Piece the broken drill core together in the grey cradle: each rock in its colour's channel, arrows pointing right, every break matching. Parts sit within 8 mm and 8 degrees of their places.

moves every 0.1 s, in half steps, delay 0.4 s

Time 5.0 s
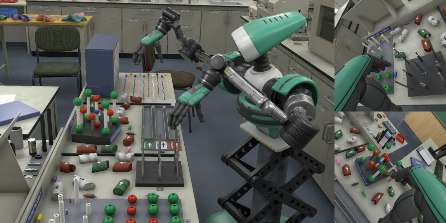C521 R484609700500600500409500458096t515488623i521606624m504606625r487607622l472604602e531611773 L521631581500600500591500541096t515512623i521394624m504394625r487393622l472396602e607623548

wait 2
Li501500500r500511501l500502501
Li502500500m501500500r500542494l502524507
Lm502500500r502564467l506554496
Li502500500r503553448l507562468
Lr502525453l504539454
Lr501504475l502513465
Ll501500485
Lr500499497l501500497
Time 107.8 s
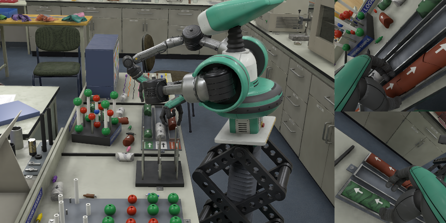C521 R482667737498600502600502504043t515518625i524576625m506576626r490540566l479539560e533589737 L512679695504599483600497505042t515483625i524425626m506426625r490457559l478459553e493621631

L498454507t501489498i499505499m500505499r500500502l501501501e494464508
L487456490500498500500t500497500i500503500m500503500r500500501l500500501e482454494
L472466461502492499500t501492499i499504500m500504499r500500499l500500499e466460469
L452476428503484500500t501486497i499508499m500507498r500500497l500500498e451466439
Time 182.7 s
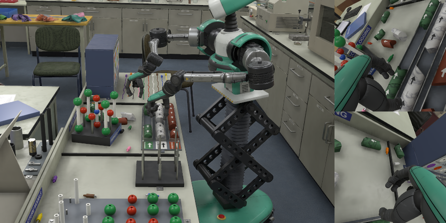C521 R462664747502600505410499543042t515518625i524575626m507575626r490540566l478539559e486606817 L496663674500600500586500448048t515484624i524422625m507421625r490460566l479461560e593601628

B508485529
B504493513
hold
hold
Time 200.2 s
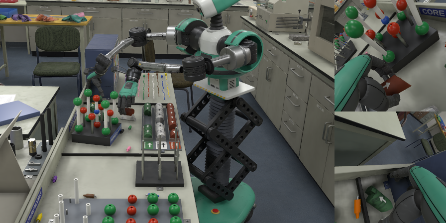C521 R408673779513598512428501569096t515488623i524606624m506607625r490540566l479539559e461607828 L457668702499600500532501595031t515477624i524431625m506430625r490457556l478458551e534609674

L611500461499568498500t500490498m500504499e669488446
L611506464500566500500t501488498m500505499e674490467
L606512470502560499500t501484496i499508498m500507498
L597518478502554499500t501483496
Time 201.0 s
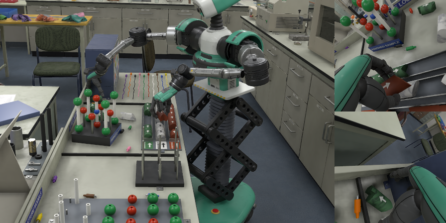C521 R409673779513598512428501569096t515488623i524606624m506607625r490540566l479539559e461607828 L500666684500600500596500529031t515477624i523431625m506430625r490457556l478458551e594602643

Lt502485497i499508499m499507498
hold
hold
Lt501486497i499507498m500506498
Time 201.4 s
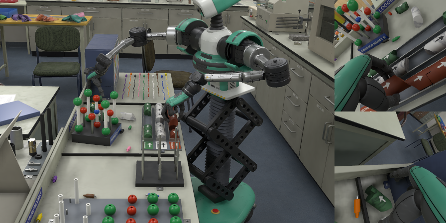C521 R409673779513598512428501569096t515488623i524606624m506607625r490540566l479539559e461607828 L512670683499600500600501505031t515476624i524431625m507430625r490457556l478458551e612603646

Lt501488497i500506498m500505498
Lt500490498i500505499m500504499
hold
Lt501489498i499506499m500505499
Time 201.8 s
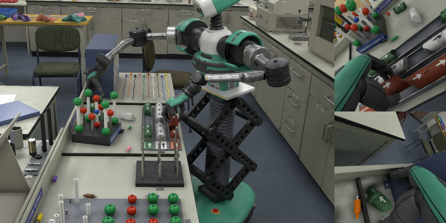C521 R408673779513598512428501569096t515488623i524606624m506607625r490540566l479539559e461607828 L512670683500600500600500504031t515477624i523431626m506430625r490457556l478458551e612603646

hold
hold
Lt501490498
Lt501491498
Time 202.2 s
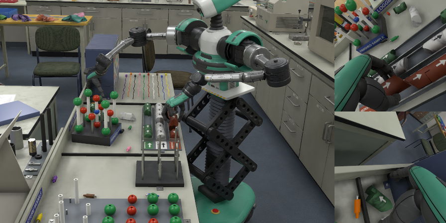C521 R408673779513598512428501569096t515488623i524606624m506607625r490540566l479539559e461607828 L512670683500600500600500504031t515477624i524430625m506430625r490457556l478458551e612603646

Li500505499
Lm500504499
Lt500491498
Lm500504498
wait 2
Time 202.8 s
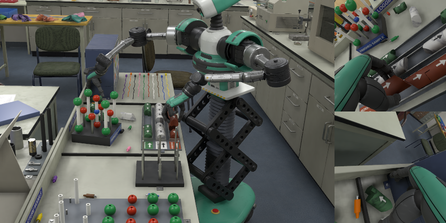C521 R408673779513598512428501569096t515488623i524606624m506607625r490540566l479539559e461607828 L512670683500600500600500504032t515477624i524431626m506430625r490457556l478458551e612603646

Lt501489498i499506499m500505499
Lt501487497m499506498
Li499507498
Li499506498
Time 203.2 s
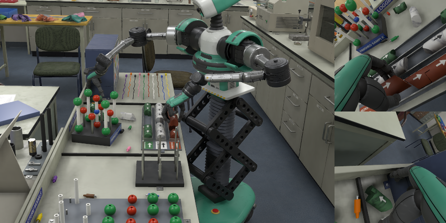C521 R408673779513598512428501569096t515488623i524606624m506607625r490540566l479539559e461607828 L512670683500600500600500504032t515477624i524431626m506430625r490457556l478458551e612603646

Lt501488498
hold
Lt501485497i499508499m500506498
hold
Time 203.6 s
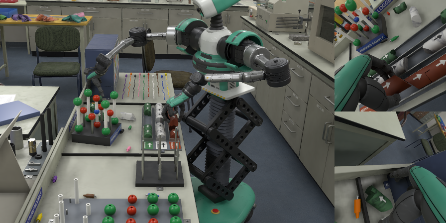C521 R408673779513598512428501569096t515488623i524606624m506607625r490540566l479539559e461607828 L512670683500600500600500504031t515477624i524431626m506430625r490457556l478458551e612603646

hold
Lt501487497i499507498
Lt501489498i500506499m500505499
Lt501490498i500505499m500504499
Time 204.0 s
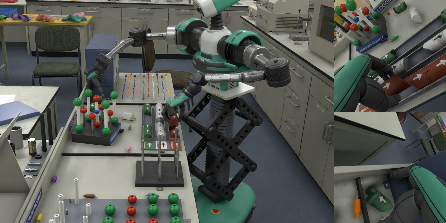C521 R408673779513598512428501569096t515488623i524606624m506607625r490540566l479539559e461607828 L512670683500600500600500504031t515477624i524431625m506430625r490457556l478458551e612603646

Lt501491498
Li499505499
Lt501492499m500504499
Lt501493499i499504499l500500501
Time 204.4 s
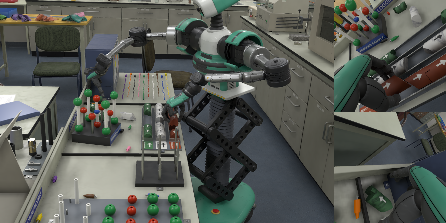C521 R408673779513598512428501569096t515488623i524606624m506607625r490540566l479539559e461607828 L512670683500600500600500504031t515477624i524431626m506430625r490457556l478458551e612603646

Lt501492499
Lm500503499r500500501
Lt500492499
hold
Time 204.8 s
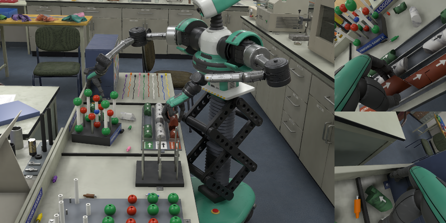C521 R408673779513598512428501569096t515488623i524606624m506607625r490540566l479539559e461607828 L512670683500600500600500504032t515477624i524431626m506430625r490457556l478458551e612603646

Lt500493499
Lt500494499i500503499r500500501l501501501
Lm500502499r500501501
Lt500495499r500501502l501501502
Lt500494499
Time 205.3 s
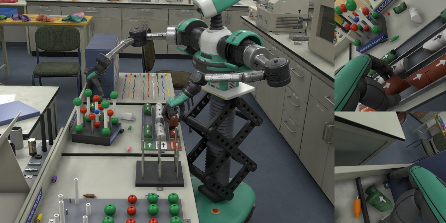C521 R408673779513598512428501569096t515488623i524606624m506607625r490540566l479539559e461607828 L512670683500600500600500504032t515477625i524431626m506430625r490457557l478458552e612603646

Lt501492498i500504499m500503499
Lt501490498m500504499r500500499l500499499
Li499505499r500499498
Lt501489498i499506499m500506498l500499498
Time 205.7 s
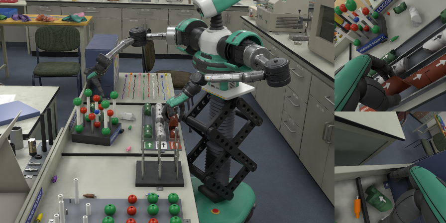C521 R408673779513598512428501569096t515488623i524606624m506607625r490540566l479539559e461607828 L512670683500600500600500504033t515478625i524431625m506430625r490458559l479460553e612603646

Lt501488498r500499498
hold
hold
hold
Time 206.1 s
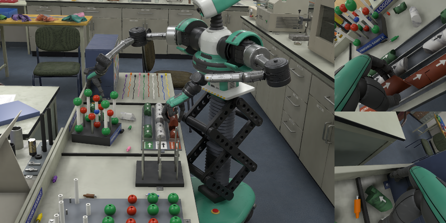C521 R408673779513598512428501569096t515488623i524606624m506607625r490540566l479539559e461607828 L512670683500600500600500504032t515477625i524430625m506430625r490458558l478459553e612603646

Lt501491498i499505499m500504499
Lt501492498i499504499
Lt501493498
Lm499503499
Lt501490498i500505499m499505498
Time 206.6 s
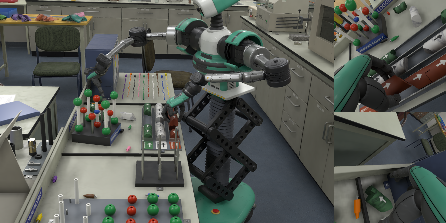C521 R408673779513598512428501569096t515488623i524606624m506607625r490540566l479539559e461607828 L512670683500600500600500504031t515477625i524431625m506430625r490457557l478458551e612603646

Lt501486497i500507499m499506498
Lt501483496i499508498m500507497
hold
Lt501484497i499508498m500507498
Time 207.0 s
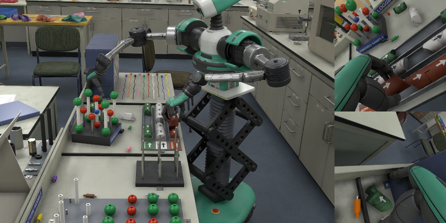C521 R408673779513598512428501569096t515488623i524606624m506607625r490540566l479539559e461607828 L512670683500600500600500504032t515477624i523431625m506430625r490457557l478458551e612603646

hold
hold
Lt501486497i499507499m500506498l500500499
Lt501488497i499506499m500505498
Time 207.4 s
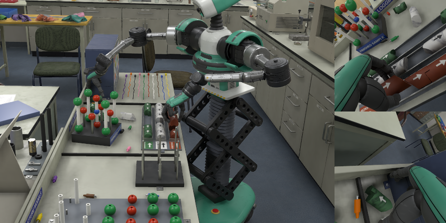C521 R408673779513598512428501569096t515488623i524606624m506607625r490540566l479539559e461607828 L512670683500600500600500504031t515477624i524431625m506431624r490457557l478458551e612603646

Lt500490498i499505499
Lt500491498i500504499m500504499
Lt500492498
hold
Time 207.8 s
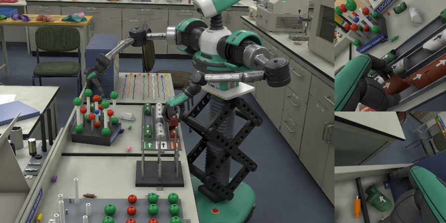C521 R408673779513598512428501569096t515488623i524606624m506607625r490540566l479539559e461607828 L512670683500600500600500504031t515477625i524431625m506430625r490457556l478458551e612603646

Lt501491498i499505499l500500501
Lt501489498m500505498
Lt501487498i499506499m500506498
Ll501500500
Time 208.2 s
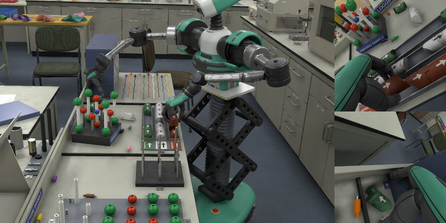C521 R408673779513598512428501569096t515488623i524606624m506607625r490540566l479539559e461607828 L512670683500600500600500504032t515477624i524431625m506430625r490457556l478459551e612603646

Lt501487497i499507498
Lt501488497
Lt501490498i500505499m500505499
hold
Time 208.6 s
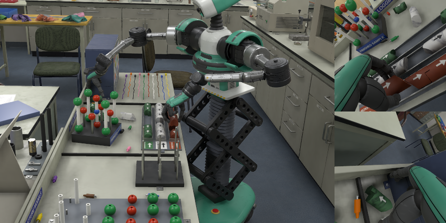C521 R408673779513598512428501569096t515488623i524606624m506607625r490540566l479539559e461607828 L512670683500600500600500504031t515477624i524431625m506430625r490457556l478458551e612603646

Lt501489498i500505499
Li499506499m499505498
Lt501490498
Li499505499
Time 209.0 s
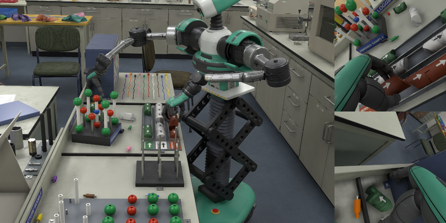C521 R408673779513598512428501569096t515488623i524606624m506607625r490540566l479539559e461607828 L512670683500600500600500504031t515477624i524431625m506430625r490457556l478458551e612603646

Lt501491498
Lm500504499
hold
Lt500489498
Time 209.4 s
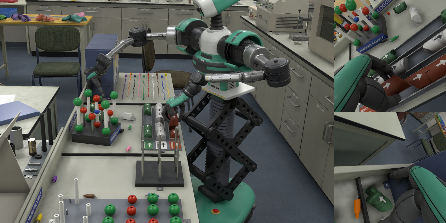C521 R408673779513598512428501569096t515488623i524606624m506607625r490540566l479539559e461607828 L512670683500600500600500504031t515477624i524431626m506430625r490457556l478458551e612603646

Lt500488498i499506499m500505498
hold
Lt501489498
Lt501490498i500505499
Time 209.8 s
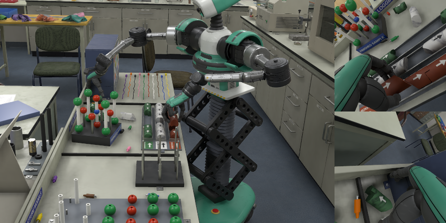C521 R408673779513598512428501569096t515488623i524606624m506607625r490540566l479539559e461607828 L512670683500600500600500504032t515477624i524431626m506430625r490457556l478458551e612603646

Lt501491498m500504499
hold
Lt500492499i499504499
hold
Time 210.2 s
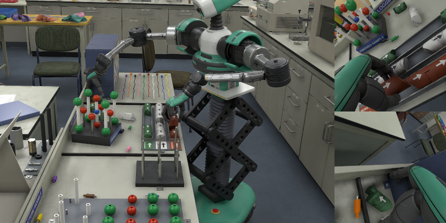C521 R408673779513598512428501569096t515488623i524606624m506607625r490540566l479539559e461607828 L512670683500600500600500504031t515477625i524431626m506430625r490457556l478458551e612603646

hold
Lt501492498m500503499l500500501
Lt501493498i500503499r500500501
hold
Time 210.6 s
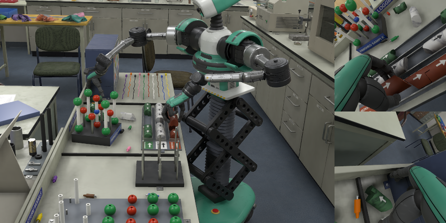C521 R408673779513598512428501569096t515488623i524606624m506607625r490540566l479539559e461607828 L512670683500600500600500504032t515477625i524431626m506430625r490457556l478458551e612603646

Lt501492499i500504499
Lt501488498i499506499m500505498
Lt501483496i499508498m500508497
Lt501484496r499500499l500500499
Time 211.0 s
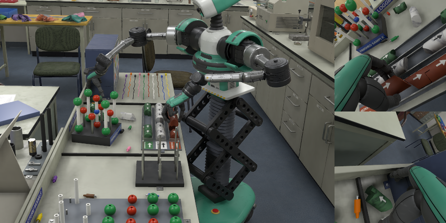C521 R408673779513598512428501569096t515488623i524606624m506607625r490540566l479539559e461607828 L512670683500600500600500504032t515477624i524431625m506430625r490457557l478458552e612603646

Lt501485497m500507498
Lt501486497i499507499
Lt501487497m499506498
Li499506499
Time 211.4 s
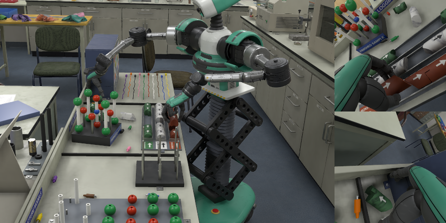C521 R408673779513598512428501569096t515488623i524606624m506607625r490540566l479539559e461607828 L512670683500600500600500504031t515477624i524431625m506430625r490457557l478458552e612603646

Lt501488497
Lt501489498m500505499r500499499
Rt500506501i500498500m500498500
Rt500513502i500493501m500492500 L500502500506500500500t501479495i499510498m500509497r500500501l501500501
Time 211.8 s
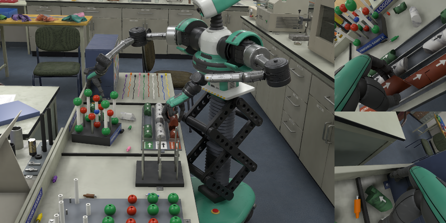C521 R408673779513598512428501569096t515488623i524606624m506607625r490540566l479539559e461607828 L512670683500600500600500504031t515477624i524431626m506430625r489457557l478458551e612603646

Rt500517501i500488501m500488500 L498508501514498498500t503469489i499516495m500515494r500501501
Rt500514500i500486500m500488500 L500512500520498496500t503468489l501500500
Rt500512500i500488500m500488500 L499512498523500499500i498517495m499516494r500500499
Rt500508500i500488500m500488500 L500512497517500501500
